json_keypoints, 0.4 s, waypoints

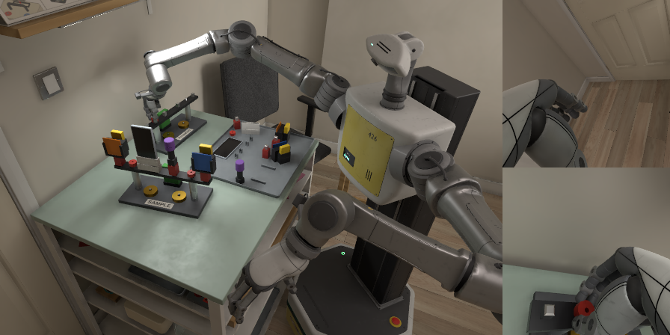R 668 -628 138, 0 0 -100, 18 -98 0, 18, tips 16 34 134, 26 65 134, 7 71 136, -11 46 60. L 604 339 232, 0 0 -100, -100 0 0, 104, tips 9 10 133, 25 -112 135, 6 -113 135, -11 -113 131. Base. Camera 785 713 872, -30 -73 -61, -93 38 0
{"right": {"points": [668.2, -628.0, 257.9, 664.9, -609.1, 137.9, 671.9, -646.4, 137.8], "thumb": [15.8, 33.8, 133.6], "index": [25.7, 65.2, 134.5], "middle": [7.4, 70.8, 136.0], "ring": [-10.9, 46.5, 60.1]}, "left": {"points": [604.8, 338.7, 352.4, 542.6, 338.8, 232.6, 666.3, 338.9, 232.2], "thumb": [8.8, 9.9, 133.1], "index": [24.9, -112.4, 134.9], "middle": [6.5, -112.6, 135.3], "ring": [-11.3, -113.2, 131.3]}, "base": [0.0, 0.0, 0.000]}

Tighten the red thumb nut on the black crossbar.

{"right": {"points": [665.5, -629.0, 257.6, 661.3, -608.2, 137.7, 668.6, -648.9, 137.6], "thumb": [15.7, 31.8, 133.7], "index": [25.9, 67.4, 134.8], "middle": [9.4, 71.5, 136.2], "ring": [-10.8, 46.2, 59.8]}, "left": {"points": [604.0, 338.5, 352.9, 541.8, 338.7, 233.1, 665.5, 338.8, 232.8]}, "base": [-0.1, 0.0, -0.001]}
